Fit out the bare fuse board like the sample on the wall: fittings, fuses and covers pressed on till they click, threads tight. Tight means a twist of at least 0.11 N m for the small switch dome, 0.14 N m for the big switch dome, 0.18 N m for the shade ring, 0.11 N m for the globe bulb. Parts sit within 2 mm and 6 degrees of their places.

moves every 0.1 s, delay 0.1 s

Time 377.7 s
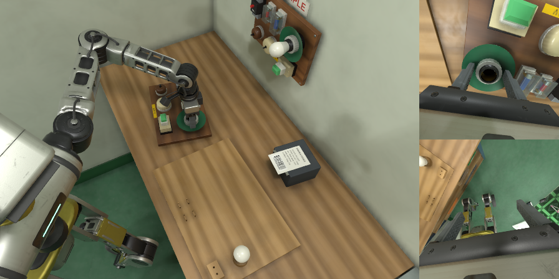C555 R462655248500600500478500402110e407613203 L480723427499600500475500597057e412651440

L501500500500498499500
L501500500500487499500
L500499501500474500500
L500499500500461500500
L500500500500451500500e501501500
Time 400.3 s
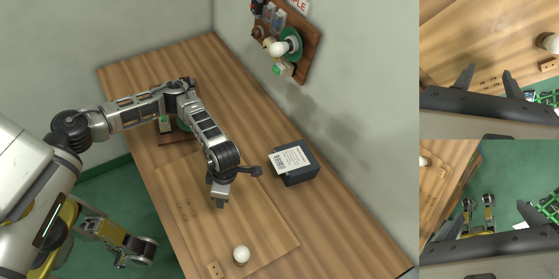C555 R462655247500600500478500402110e407613203 L508709340500600500492500400058e475670402

L512498464500465500500e517489469
L512497464500465499500e515493467
L511498464500466499500
L511498464500466500500
L511498465500466500500
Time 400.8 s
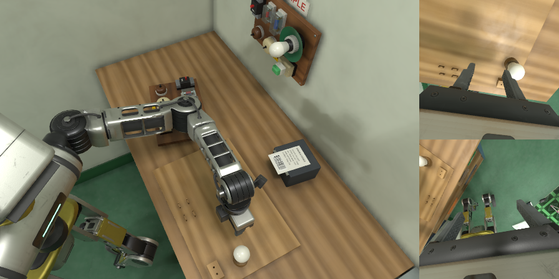C555 R462655248500600500478500402110e407613203 L515708320499600501555501417058e483667383

L511498466500468499500
L510499470500472499500
L508501476499477500500
L505507486499486500500
L503511494500494499500
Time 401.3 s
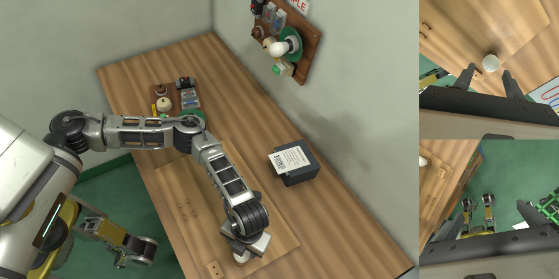C555 R462655247500600500478500402110e407613203 L519708306499600500587501451058e485667368

L501508498
L500502500500500500500
hold
L500500500
L500501500
L500504501
L500507503
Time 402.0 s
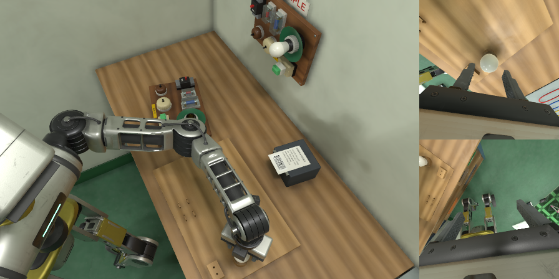C555 R462655247500600500478500402110e407613203 L520711305500600500588500452058e485668368

L501506502
L501506500
L500511499
L499516500
L500516501
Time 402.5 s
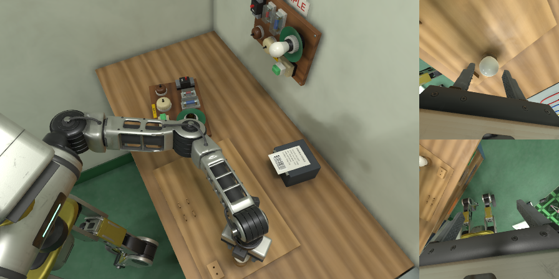C555 R462655247500600500478500402110e407613203 L520716306500600500588500452058e485671368

L500513500
L500509500
L500505500
hold
hold
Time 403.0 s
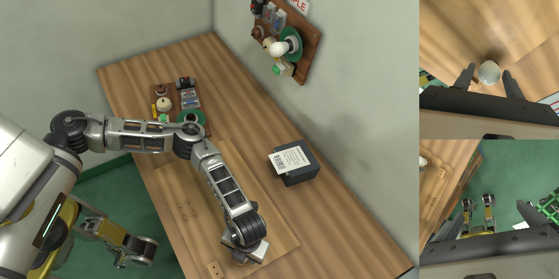C555 R462655247500600500478500402110e407613203 L520721306500600500588500452058e484673368

L500500500500500500495
hold
L500500500500500500495
hold
L500499500499500500495
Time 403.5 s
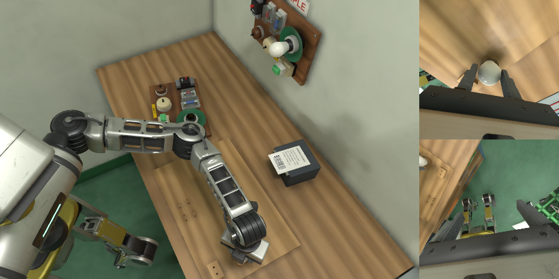C555 R462655247500600500478500402110e407613203 L520721306500600500588500452048e484673368

hold
L500500500500500500495
hold
hold
hold
L500492500
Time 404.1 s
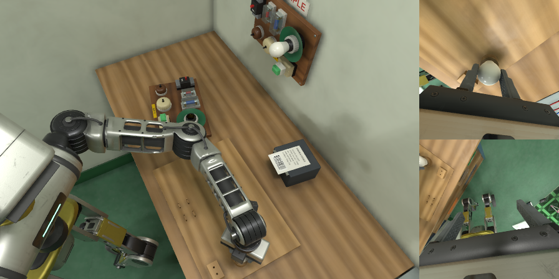C555 R462655247500600500478500402110e407613203 L520721306500600500588500452044e484673369

L500482501
L498475505500498500500
L495474513500496500500
L491481528500492500500
L486490543500487501500
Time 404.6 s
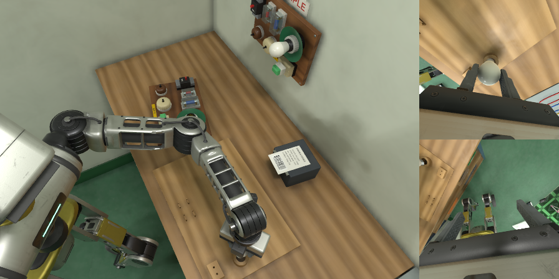C555 R462655247500600500478500402110e407613203 L518710310501600500590499456044e484668376

L484496550500485501500
L483497550500486501500e485494551
L483496550501486501500e482492548
L483496550501485501500e478495546
L483497550500485501500
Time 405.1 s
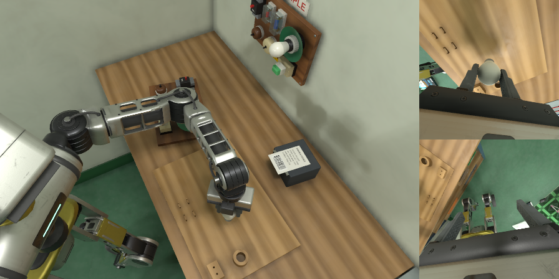C555 R462655247500600500478500402110e407613203 L510707337501600500598500482044e476667403

L483497550500485501500
L483496550500487501500
L484496550500488500500
L484497550500488500500
L484497550501488501500
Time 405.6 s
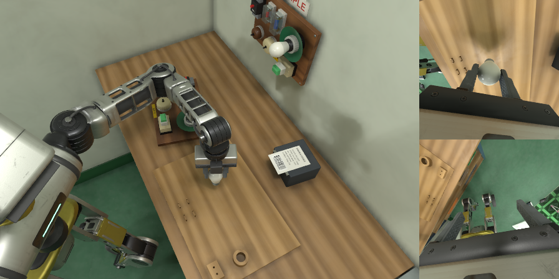C555 R462655247500600500478500402110e407613203 L500705365500600499600500508044e457664425

L484496549501487501500
L483496549500485500500
L483496549500483500500
L484496549500483500500
L484496550500483501500
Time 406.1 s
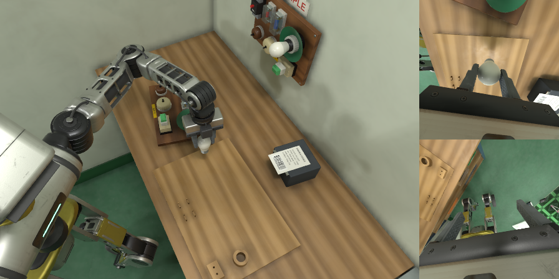C555 R462655248500600500478500402110e407613203 L491703393500600500593500536044e433659437

L484496550500484501500
L484496549501485500500
L484496547501486500500
L487498540500488500500
L490502532500490500500
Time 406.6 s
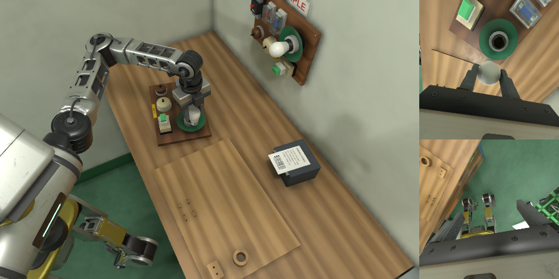C555 R462655247500600500478500402110e407613203 L483701419500600500579500561044e413653440

L493508520501494500500
L497511510501497500500
L499508504
hold
hold
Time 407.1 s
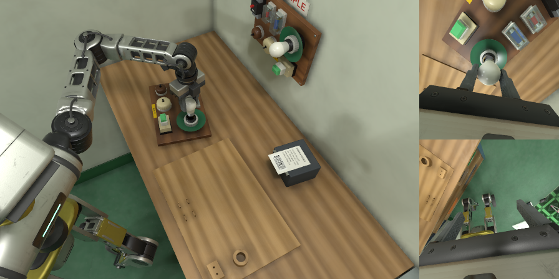C555 R462655248500600500478500402110e407613203 L480705427500600500574500568044e410652440

hold
hold
L500502499
L500505498e501503500
L500507499e501503500
L500507500e501501500
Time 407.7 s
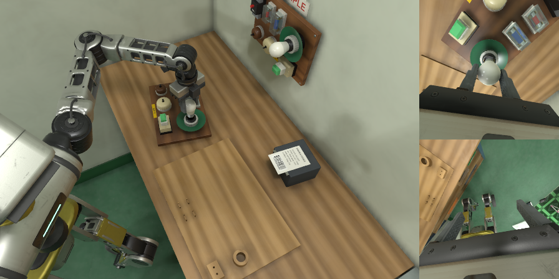C555 R462655247500600500478500402110e407613203 L480707427500600500574500568044e410653440

L500505500
L500504500
hold
hold
hold
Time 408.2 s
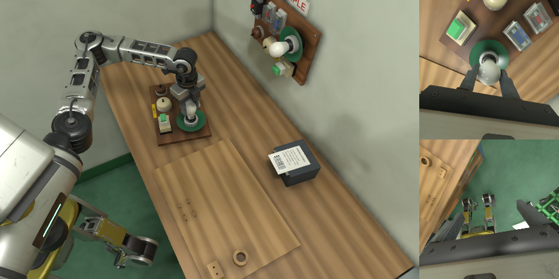C555 R462655248500600500478500402110e407613203 L480709427500600500574500568044e410653440

L500503500
L500507500
L500507500
L500504500500502500500
L500502500500513500500
L500503500500526500500
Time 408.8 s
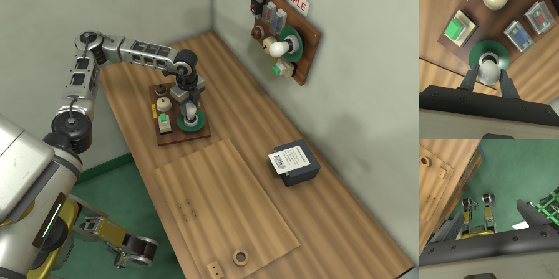C555 R462655247500600500478500402110e407613203 L480711427500600500576500565044e410652440

L500503500500540500500
L500503499500551500500e501502500
L500502499500556500500
L500502499500557500500
L500502499500556500500e500501500
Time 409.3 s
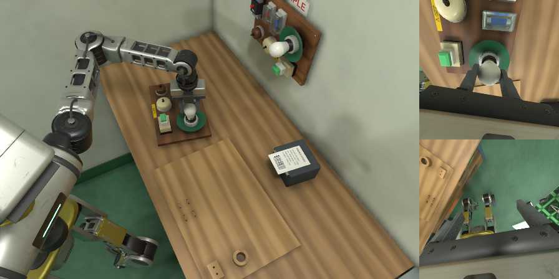C555 R462655248500600500478500402110e407613203 L480711427500600500599500485044e410652440

L500502499499556500500
L500502499499557500500
L500502499500557500500e498502501
L500502500500557500500
L499502500499557500500
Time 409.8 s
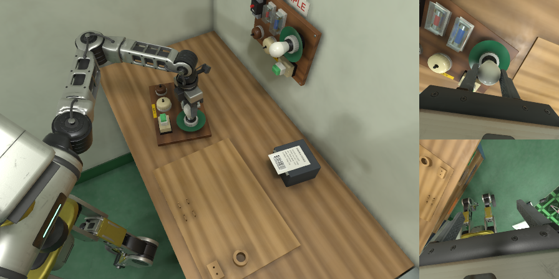C555 R462655248500600500478500402110e407612203 L480711427500600501534501406044e410653440

L499502500499556500500
L499502500500556500500e499503500
L499502500500557500500
L499502500500557501500
L500502500500556501500
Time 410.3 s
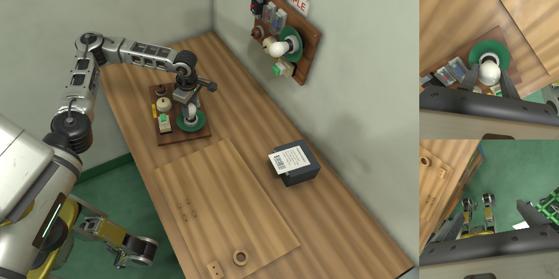C555 R462655247500600500478500402110e407613203 L480711427500600500434501425044e410653440

L500502500500556500500e501502500
L499501500500557500500
L500501500500557500500
L500501500500556500500
L500501500500556500500e502503500
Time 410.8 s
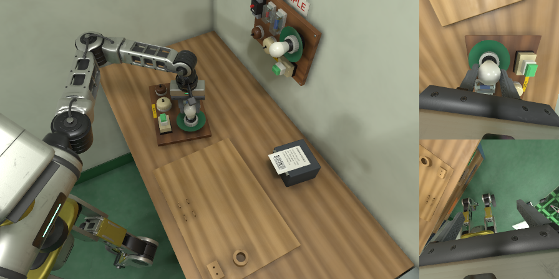C555 R462655247500600500478500402110e407613203 L480711427500600500403500522044e409653440

L500501500500556500500
L500501500500554500500
L500501500500547500500
L500501500500538500500
L500501500500522500500
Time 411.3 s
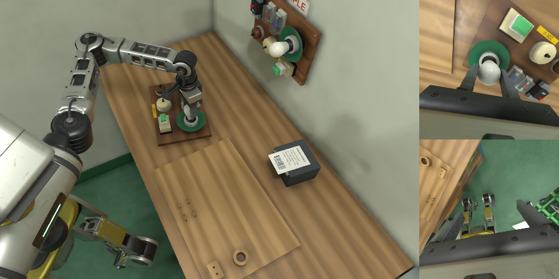C555 R462655247500600500478500402110e407613203 L480711427500600500464500593044e409654440

hold
L500501500500501500500
hold
L500501500500500500510
L500501500500499500506
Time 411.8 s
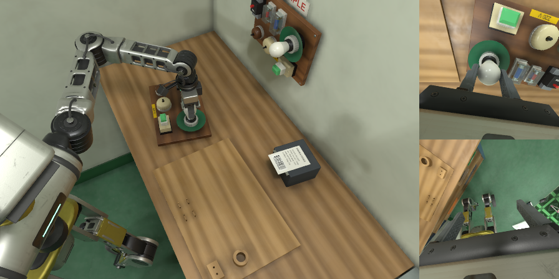C555 R462655247500600500478500402110e407613203 L480711427500600500476500597051e409654440

hold
hold
L500500500500498500500
L500500500500487500500
L500499500500473500500e502503500
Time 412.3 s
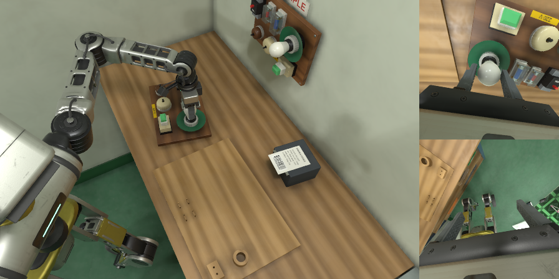C555 R462655248500600500478500402110e407613203 L480712427500600500467500595050e409653440

L500499500500459500500
L501500500500449500500
L500500500500446501500
L500500500500445500500e501501500
L500500500500444500500
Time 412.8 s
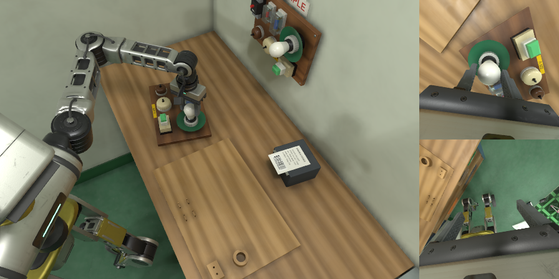C555 R462655247500600500478500402110e407613203 L480712427500600500405500531050e410654440

L500500500500444500500
L500500500500445500500
L500499500500445500500e500500500
L500500500500445500500
L500500500500445500500
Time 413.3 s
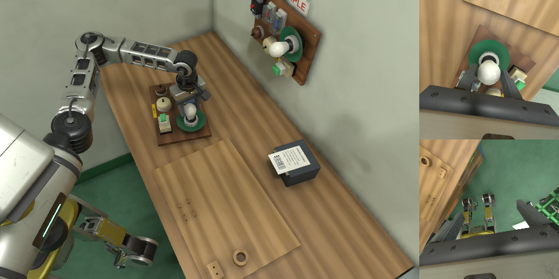C555 R462655248500600500478500402110e407613203 L480711427500600500427500432050e410653440

L500500500500444500500e500501500
L500500500500444500500
L500500500500445500500
L500500500500445500500
L500500500500445500500e501501500
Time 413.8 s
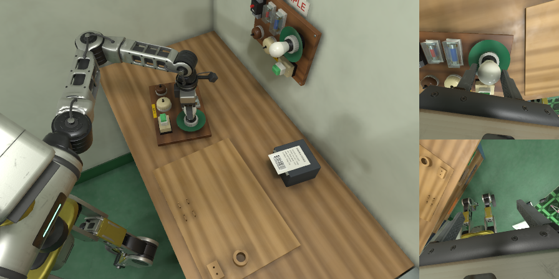C555 R462655247500600500478500402110e407613203 L480711427500600500523500403050e410653440

L500500500500448500500
L500500500500460500500
L500500500500474500495
L500500500500487500500
L500500500500497500495
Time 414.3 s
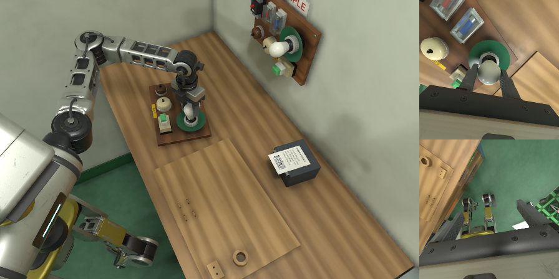C555 R462655248500600500478500402110e407613203 L480711427500600500577500437045e409653440

hold
L500500500501502500500
L500500500501512500500
L500500500500525500495
L500500500500539501500e499504501
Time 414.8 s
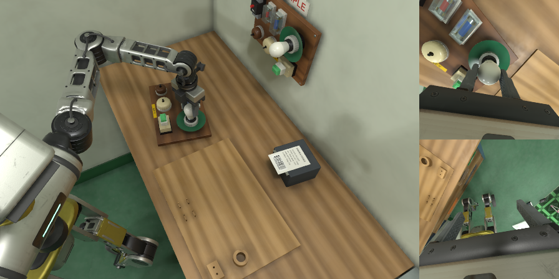C555 R462655248500600500478500402110e407613203 L480711427500600500564500423044e409652440

L500500500500549500500
L500500500500553500500
L500500500500553500500
L500500500500553500500
L500500500500554500500e501502500
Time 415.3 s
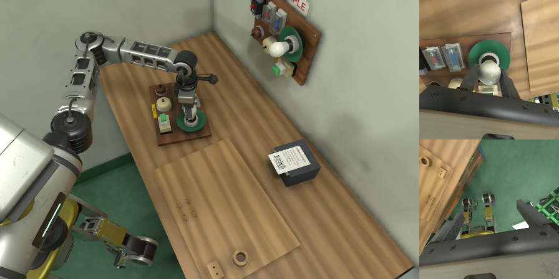C555 R462655248500600500478500402110e407612203 L480712427500600500471500404044e410653440

L500500500500554500500
L500500500500554500500
L500500500500554500500e500501500
L500500500500554500500
L500500500500554499500
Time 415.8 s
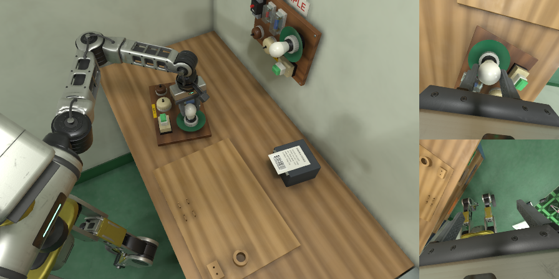C555 R462655247500600500478500402110e407613203 L480712427499600500403499475044e410654440

L500500500500554499500e500501500
L500500499500554500500
L500500499500554500500
L500500499500554500500e500501500
L500500500500552500500
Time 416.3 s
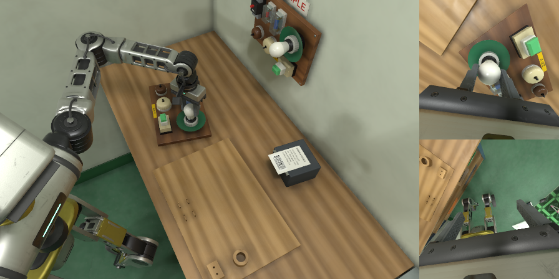C555 R462655248500600500478500402110e407613203 L480712427500600500429499571044e410654440

L500500500500546500500
L500500500499536500500
L500500500499521500500
hold
hold
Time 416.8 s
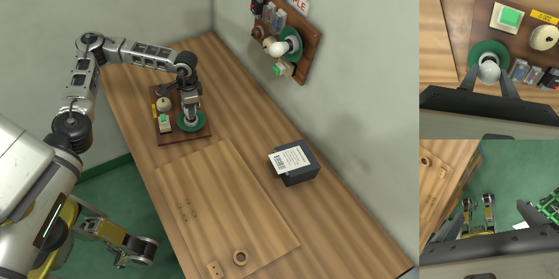C555 R462655248500600500478500402110e407613203 L480712427500600500476500597044e410653440

hold
L500500499500500500510
L500500499500500500507
hold
hold
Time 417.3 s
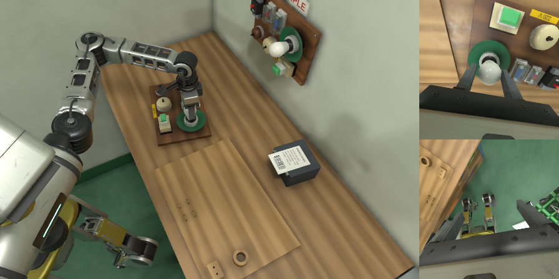C555 R462655247500600500478500402110e407613203 L480712426500600500476500597051e410653440

L500500500500492500500
L500500500500480500500e498503501
L500500500500466500500
L500500500500454500500
L499501501500447500500
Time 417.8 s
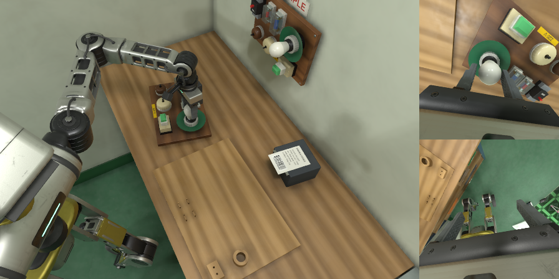C555 R462655248500600500478500402110e407612203 L480712426499600500433500575051e410654440

L500500500500445499500e498502500
L500499500500444500500
L500499500500444500500
L500500500500445500500
L500500500500445500500
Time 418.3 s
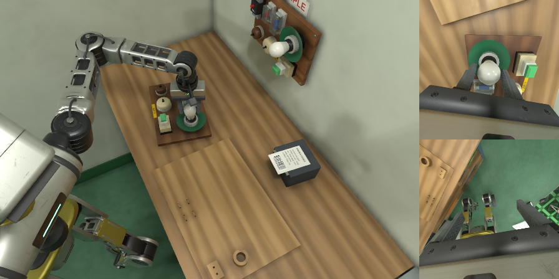C555 R462655247500600500478500402110e407613203 L480712427500600500402500478051e410653440

L500500500500444500500e501501500
L500500500500444500500
L500500500500445500500
L500500500500445500500
L500500500500445500500e500501500
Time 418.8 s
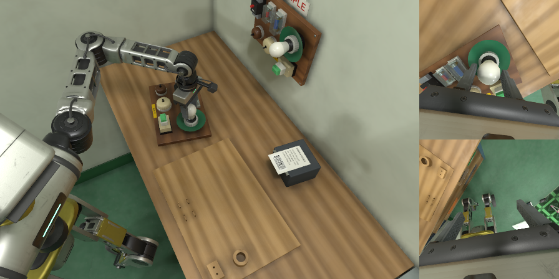C555 R462655247500600500478500402110e407613203 L480712427500600500471500404051e410653440

L500500500500445500500
L500500500500445500500
L500500500500445500500e500500500
L500500500500453500500
L500500500500467500500
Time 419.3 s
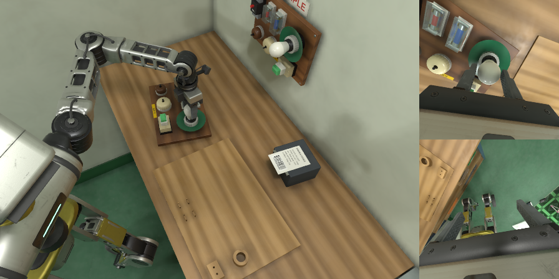C555 R462655248500600500478500402110e407613203 L480712427500600500565500424051e410653440

L500500500500481500495
hold
L500500500501499500495
hold
L500500500500500500495
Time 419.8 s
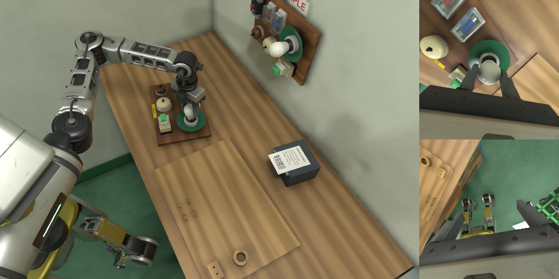C555 R462655247500600500478500402110e407613203 L480712427500600500577500437044e410653440

hold
L500500500500507500500
L500500500500518500500
L500500500500532500500
L500501500500544500500e501502500
L500501500500551500500
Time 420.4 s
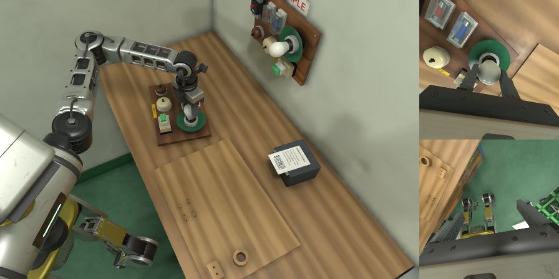C555 R462655248500600500478500402110e407613203 L480712427500600500550500413044e410653440

L500501500500554500500
L500500500500554500500e501502500
L500500500500554500500
L500500500500554500500
L500500500500554500500
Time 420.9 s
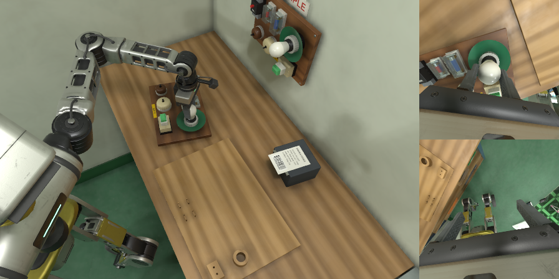C555 R462655248500600500478500402110e407613203 L480712427500600500452500412044e410653440

L500500500500554500500e499503501
L500500500500554500500
L500500499500554500500
L500500499500553500500
L500500499500554500500
